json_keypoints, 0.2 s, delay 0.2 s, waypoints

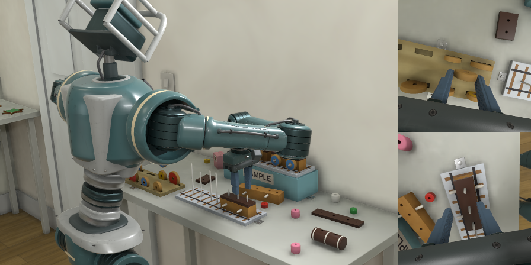R 390 -86 91, 0 2 -100, -100 -10 0, 43. L 340 297 95, 26 1 -97, 10 -100 1, 39. Base. Camera -650 -1330 762, 56 78 -29, 80 -60 -6
{"right": {"points": [390.2, -88.2, 211.4, 422.0, -83.3, 91.6, 358.9, -89.5, 91.4]}, "left": {"points": [309.1, 295.1, 210.8, 342.8, 267.6, 95.2, 337.1, 325.9, 94.5]}, "base": [0.0, 0.0, 0.000]}

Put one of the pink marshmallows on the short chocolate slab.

{"right": {"points": [451.4, -160.7, 213.7, 480.0, -157.0, 93.7, 423.0, -162.6, 93.6]}, "left": {"points": [301.9, 175.2, 208.3, 335.8, 148.4, 92.7, 330.2, 205.6, 92.1]}, "base": [0.6, 0.2, -0.001]}
